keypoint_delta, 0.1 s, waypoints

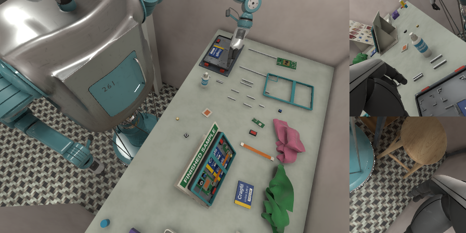R -417 831 147, -60 78 17, 65 61 -45, 96, tips 15 -12 123, 21 106 124, 4 106 125. L 265 623 634, -1 100 0, 30 1 95, 62, tips 15 6 124, 15 -99 125, 6 -43 74. Base. Camera 1544, -2 90 44, 100 2 0

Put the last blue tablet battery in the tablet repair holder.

R501500499499499501500500502 L535500432487500497513500500t499499500i500499500m500500500
